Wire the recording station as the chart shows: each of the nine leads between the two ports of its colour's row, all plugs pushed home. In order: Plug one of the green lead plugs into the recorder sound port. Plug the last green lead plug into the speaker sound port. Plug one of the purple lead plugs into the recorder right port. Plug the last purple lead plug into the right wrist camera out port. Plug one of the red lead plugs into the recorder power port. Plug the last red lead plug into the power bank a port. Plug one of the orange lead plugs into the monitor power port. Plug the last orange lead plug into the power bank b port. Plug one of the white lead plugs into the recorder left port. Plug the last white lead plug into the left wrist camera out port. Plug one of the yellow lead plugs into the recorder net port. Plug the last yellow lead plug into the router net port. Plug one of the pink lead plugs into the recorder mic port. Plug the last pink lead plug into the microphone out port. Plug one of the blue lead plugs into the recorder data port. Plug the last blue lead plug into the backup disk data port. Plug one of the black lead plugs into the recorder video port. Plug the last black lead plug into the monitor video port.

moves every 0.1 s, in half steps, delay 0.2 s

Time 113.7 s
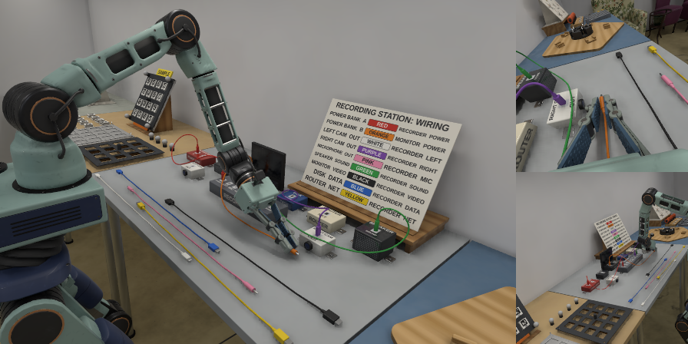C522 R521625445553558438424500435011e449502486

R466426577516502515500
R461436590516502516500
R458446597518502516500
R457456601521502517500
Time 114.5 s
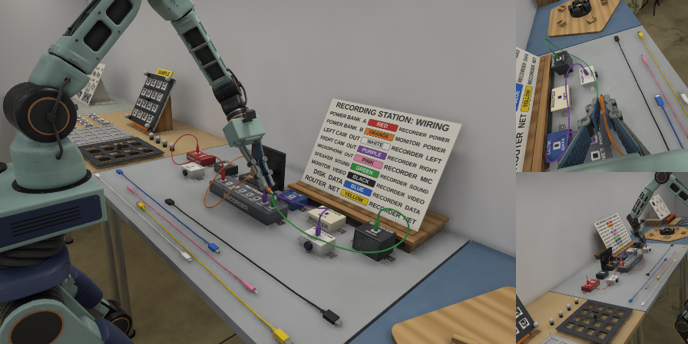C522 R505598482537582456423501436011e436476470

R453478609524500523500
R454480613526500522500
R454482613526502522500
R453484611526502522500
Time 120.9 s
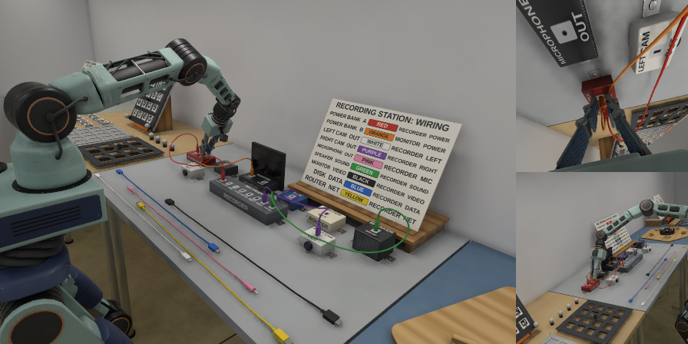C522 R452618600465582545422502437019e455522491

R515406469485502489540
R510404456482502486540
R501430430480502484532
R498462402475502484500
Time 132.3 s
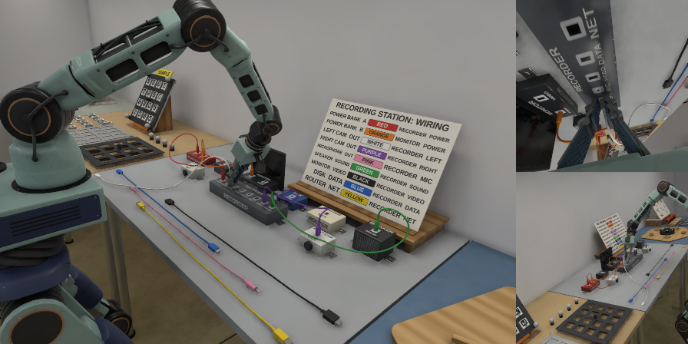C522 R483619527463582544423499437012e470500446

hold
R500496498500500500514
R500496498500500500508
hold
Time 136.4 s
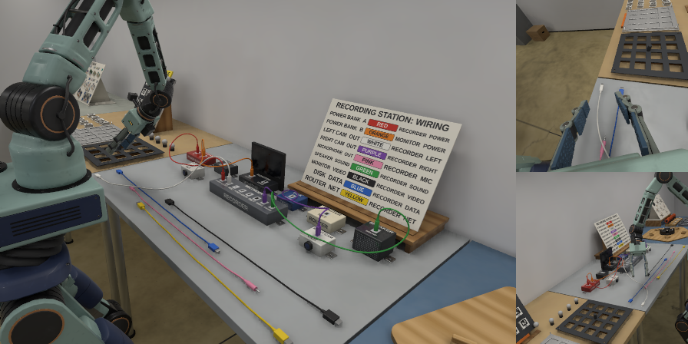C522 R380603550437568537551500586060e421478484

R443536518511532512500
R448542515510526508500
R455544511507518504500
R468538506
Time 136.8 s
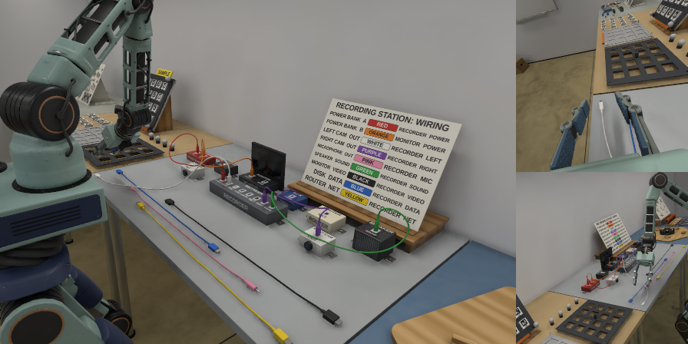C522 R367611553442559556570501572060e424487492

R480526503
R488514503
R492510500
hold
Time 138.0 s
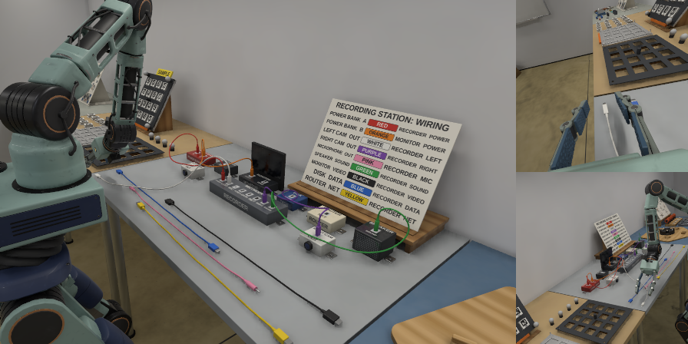C522 R361618554443557559572500569060e420493499

R493530506500500500460
R491532504500500500466
R491536504
R495536505
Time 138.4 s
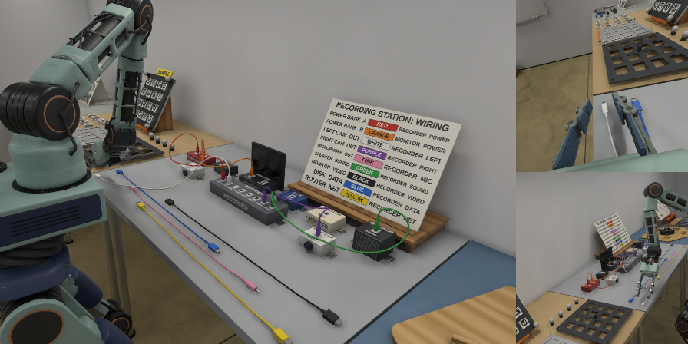C522 R360623555443557559572500569034e420499503

R499528502
R498516500
R498508500
R498506500
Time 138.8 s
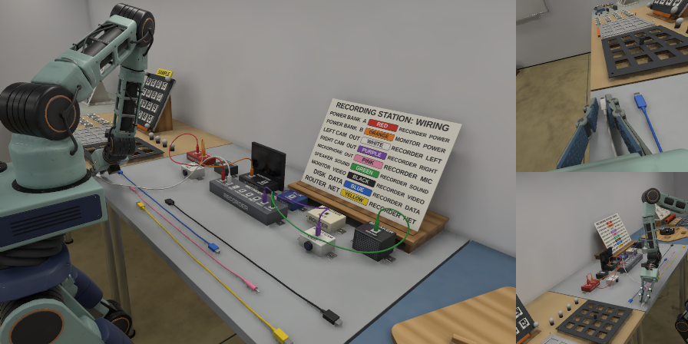C522 R359630556443557559572500569019e419505506

hold
hold
R500500500500500500481
hold
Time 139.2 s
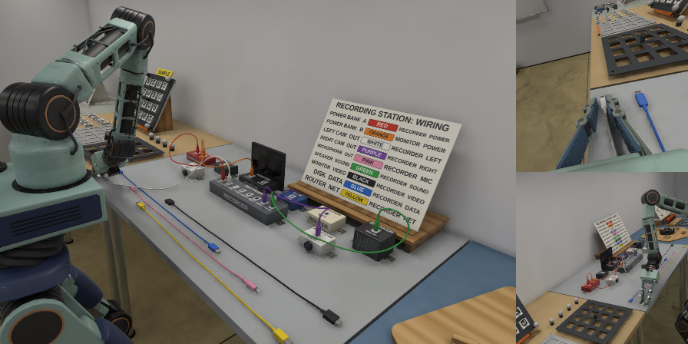C522 R359631556443557559572500569019e419506507

hold
hold
hold
hold
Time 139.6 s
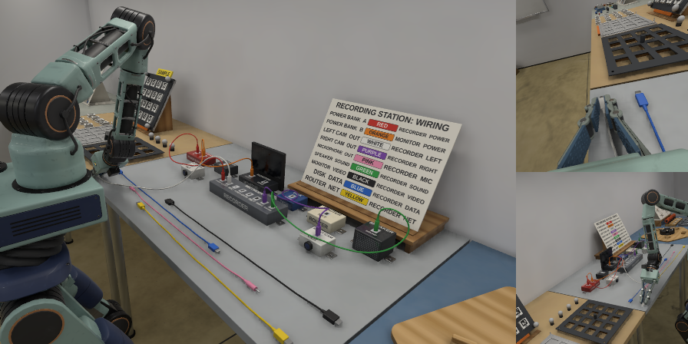C522 R359631556443557559572500569012e419506507

hold
hold
R502478501500498498500
R504454501500494498500
R506438499493482496500
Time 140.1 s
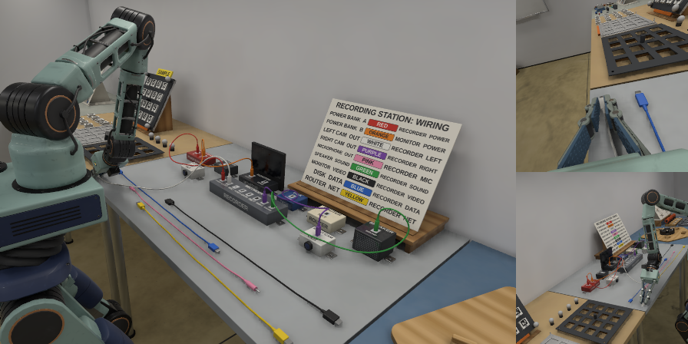C522 R359629556443558559572500570012e419504506

R510432500489470490500
R523440500488464486500e512438448
R529450501490464484500e479446464
R529458499490464484500e448456480
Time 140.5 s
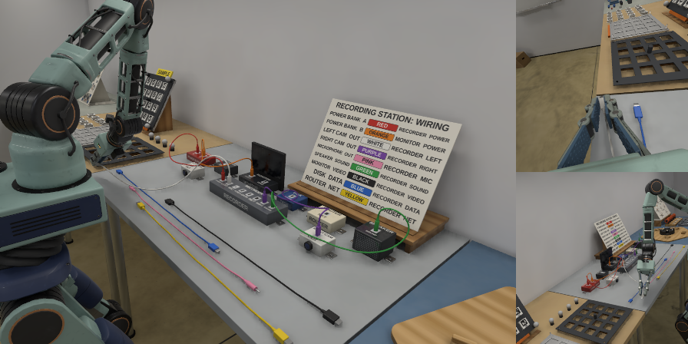C522 R362615556438565544557500582012e422489495

R533454500489458482500e435464489
R545452499488450476500e439476495
R556454500491446471500e451488502
R558462500493444471500
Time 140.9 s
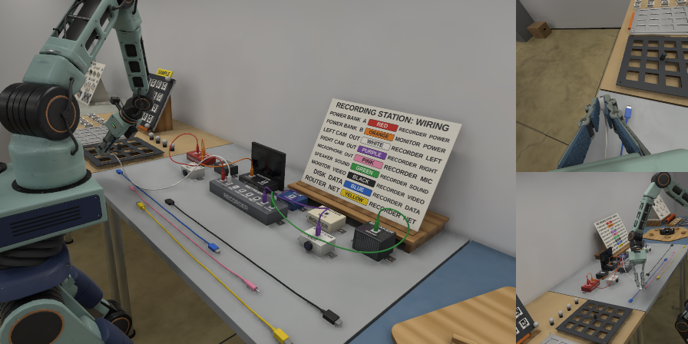C522 R370604557438576520529499596012e410481491

R560466501497444470500
R559470504499446471500
R559474504501446471500
R559476504505444472500
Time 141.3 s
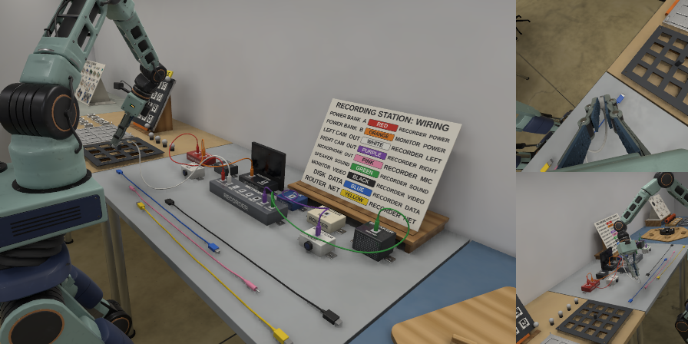C522 R383596558453588495488499599012e404482493

R559480506508444473500
R561480505510444473500
R559482506515446476500
R560482508517446477500
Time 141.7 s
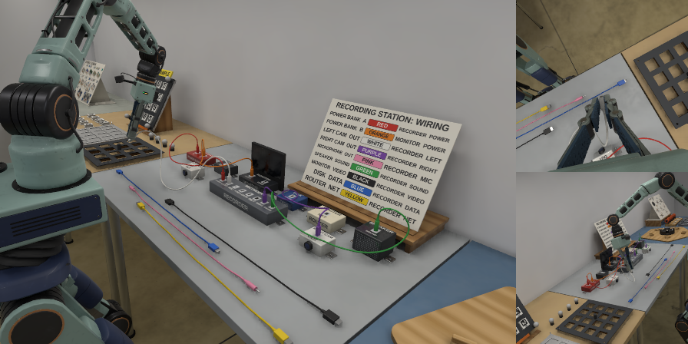C522 R396591560476596486448500585012e401482494

R560486508517446479500
R560486510520446481500
R560486510523446484500
R560484510525446485500
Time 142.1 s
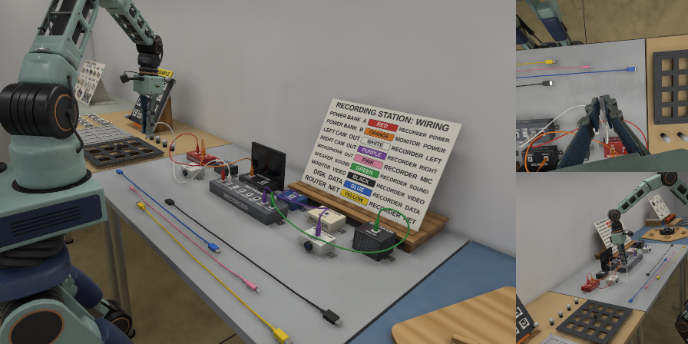C522 R409588562496600495418500557012e400477489

R562486509526446489500
R564488509527446493500
R564490509526448496500
R566492510528446497500
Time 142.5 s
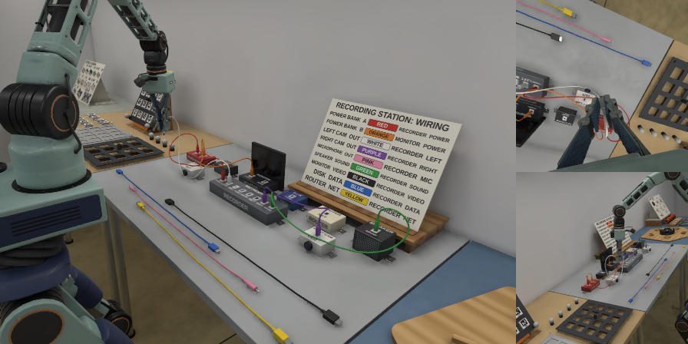C522 R423585564502599515402500518012e406471480

R567498512527446501500
R571506511528446505500
R564526509527446508500
R551546506527446510500
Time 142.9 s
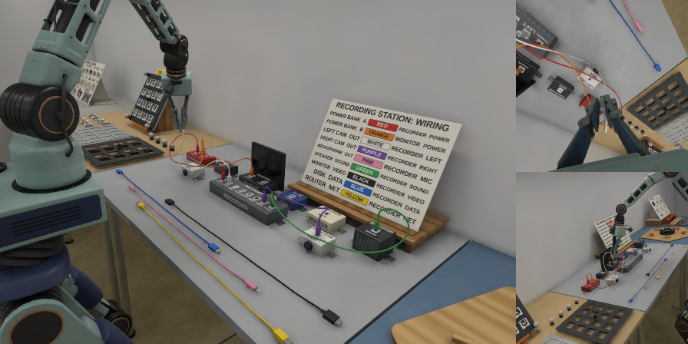C522 R438585567492594534403500477012e422471473

R530568505526448512500
R511586501524452515500
R500590502517468510500
R498582500
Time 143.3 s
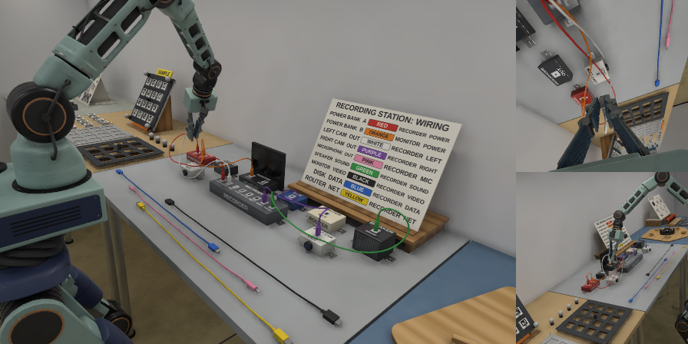C522 R445598568469585542419500441012e449487470

R496562499500498500500
R498546499
R500528500
R500516500
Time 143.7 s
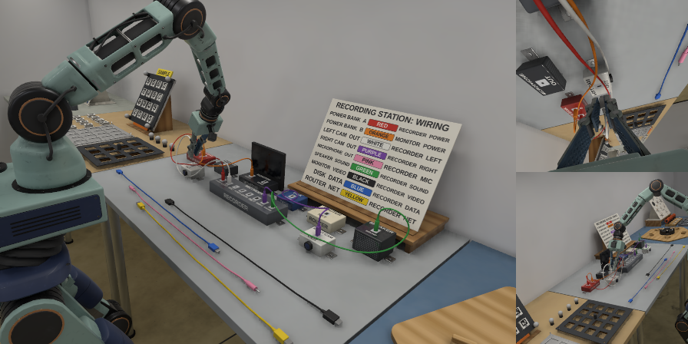C522 R445613568465583543423500437012e457497473

R500508498
hold
hold
hold
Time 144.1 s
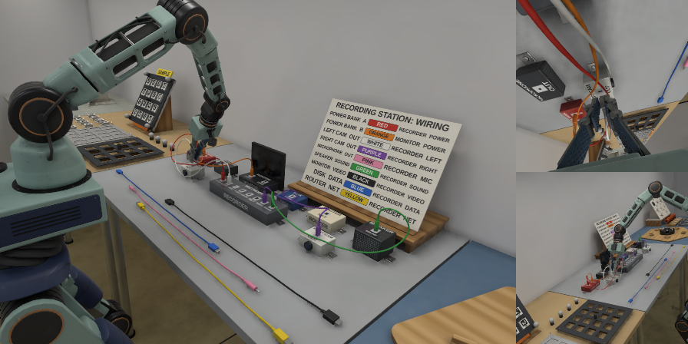C522 R445615568465583543422500437012e458499473

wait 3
R504506499502500501500
R506514499503500503500
R504514499
R500510500
R500508500
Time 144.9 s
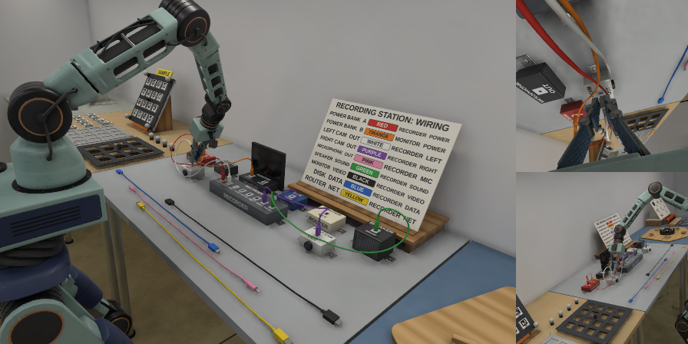C522 R446617568464582544422499437012e460501472

R500510500
R500512500
R500514500
R500514500
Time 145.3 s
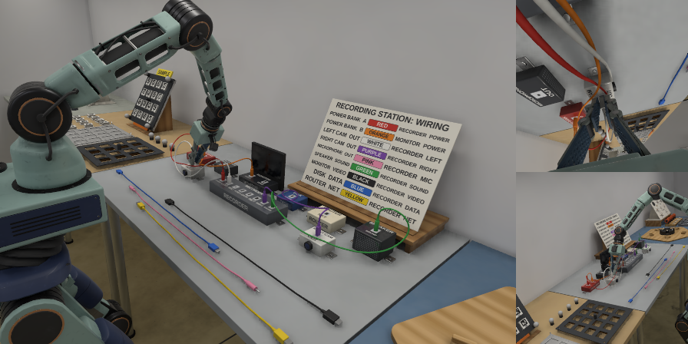C522 R445618568464582544423500437012e461502473

hold
hold
R500518500
R500522500
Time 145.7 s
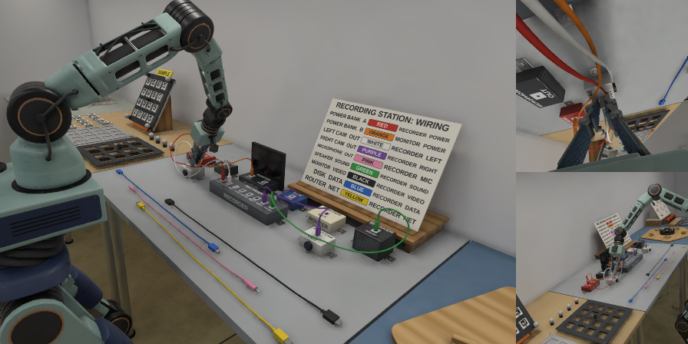C522 R445619568463582544423500437012e461503472

R500522500
R500516500
R500508500
R500500500
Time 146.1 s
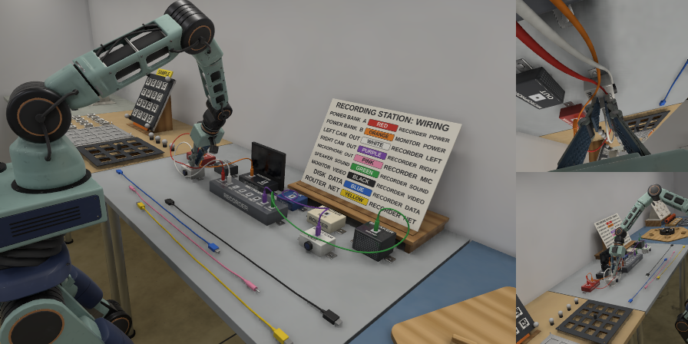C522 R445620568463582545423500437012e462504472

R500498500
hold
hold
R500498500500500500514
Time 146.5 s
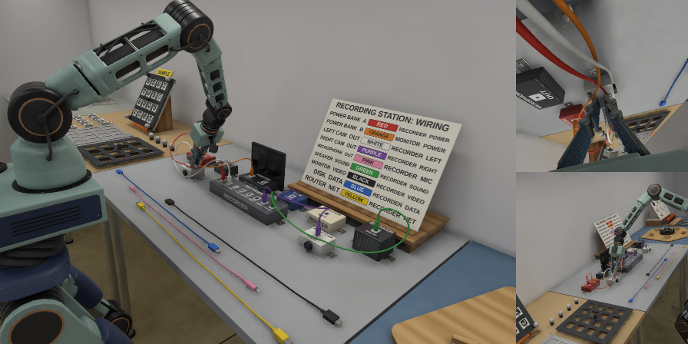C522 R445620568464582544423500437012e461503473

R500498500500500500508
hold
R500500500
hold
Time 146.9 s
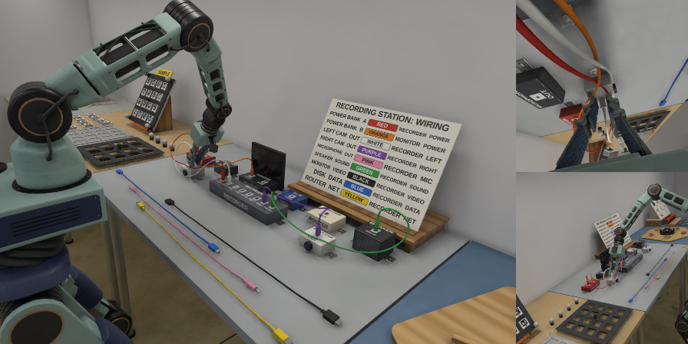C522 R445619568464582544423500437020e461503473

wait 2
R508482492
R514462482e488466484
R519444477495512497500e467440484
R516436480488524493500e446422489
R514432482481538490500e416410502
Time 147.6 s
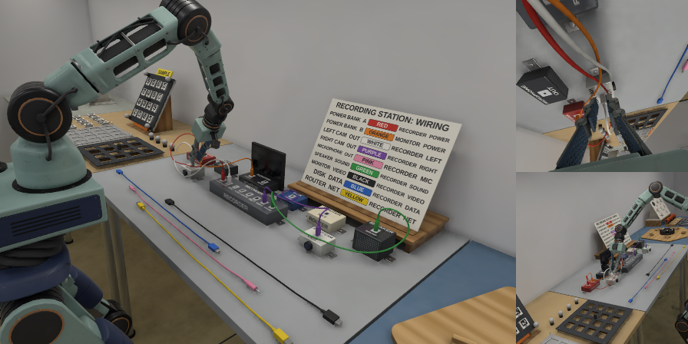C522 R448612565466583544420499440020e457495470

R509436485477546489540
R503440487475550490500
R495446481473552490500
R488460468471554493500
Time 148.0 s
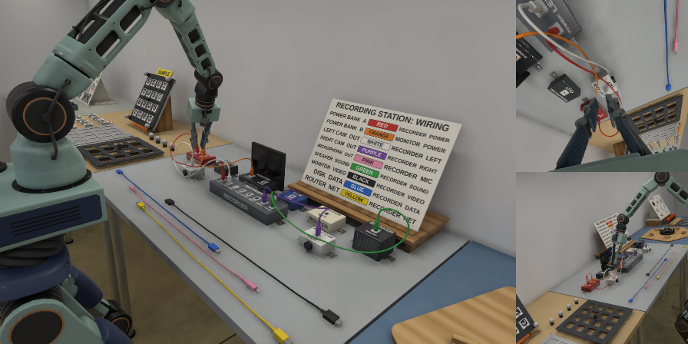C522 R450598561486591538405499469027e436477472

R481474457470554497500
R480488452469554500500
R478494452469554501500
R478500452470554505500
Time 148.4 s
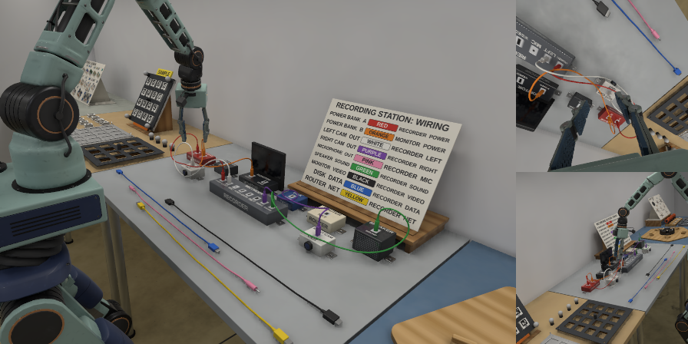C522 R447591552501598521400499510060e416470475

R478502454471554509500
R476504454472554511500
R476506454475552515500
R477508456477552516500
